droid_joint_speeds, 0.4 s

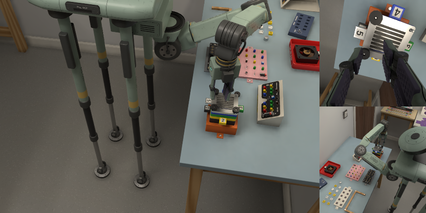R joints -13 114 58 109 55 109 140, 463 -283 169, 0 0 -100, 93 36 0, 34. Torso joints 549. Base. Camera 443 -1081 1025, -15 63 -77, 98 22 0

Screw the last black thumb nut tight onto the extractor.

[-0.53, 0.16, 0.00, 0.11, -0.17, -0.15, -1.76, 0.72, 0.000, 0.000, 0.000, 0.000]
